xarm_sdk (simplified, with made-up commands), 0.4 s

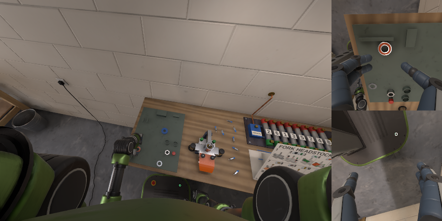R 31 -206 538, 9 -3 -100, 95 -29 9, 126, tips 0 -75 146, 12 74 147, -12 74 147. L 327 205 899, 1 0 -100, 97 -23 1, 60, tips 0 39 138, 12 -38 139, -12 -38 139. Base. Camera 99 6 1727, 54 4 -84, 8 -100 0
right.set_servo_cartesian([31.3, -206.1, 537.7, 174.9, 0.1, 72.9])
right.set_gripper_position(850)
right.move_thumb(0.0, -74.9, 145.6)
right.move_index(11.5, 73.7, 146.7)
right.move_middle(-11.5, 73.7, 146.7)
left.set_servo_cartesian([327.1, 204.8, 899.5, 179.7, 0.1, 76.7])
left.set_gripper_position(407)
left.move_thumb(0.0, 39.1, 137.6)
left.move_index(11.5, -38.3, 138.8)
left.move_middle(-11.5, -38.3, 139.0)
base.move(0.0, 0.0, 0.0)

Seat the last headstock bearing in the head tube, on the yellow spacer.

right.set_servo_cartesian([31.4, -206.1, 537.8, 174.9, 0.0, 72.9])
right.move_thumb(0.0, -74.8, 145.6)
left.set_servo_cartesian([325.5, 222.8, 859.0, 179.7, 0.1, 82.7])
left.move_index(11.5, -39.1, 139.0)
left.move_middle(-11.5, -38.4, 138.9)
base.move(0.0, -0.1, 0.0)
